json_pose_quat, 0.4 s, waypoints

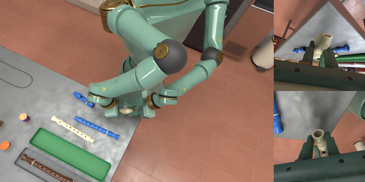R 330 -334 62, 15 34 -93, -91 41 0, 28. L 349 -291 60, -26 -58 -77, 92 -40 -1, 23. Camera 585 -464 852, -35 28 -89, 46 88 9
{"right": {"position": [0.330, -0.334, 0.062], "rotation": [0.160, -0.535, 0.823, 0.103], "gripper": 0.028}, "left": {"position": [0.349, -0.291, 0.060], "rotation": [0.184, 0.786, 0.517, -0.285], "gripper": 0.023}}

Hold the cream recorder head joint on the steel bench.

{"right": {"position": [0.327, -0.340, 0.069], "rotation": [0.159, -0.535, 0.823, 0.103], "gripper": 0.047}, "left": {"position": [0.348, -0.291, 0.060], "rotation": [0.186, 0.786, 0.516, -0.286], "gripper": 0.000}}
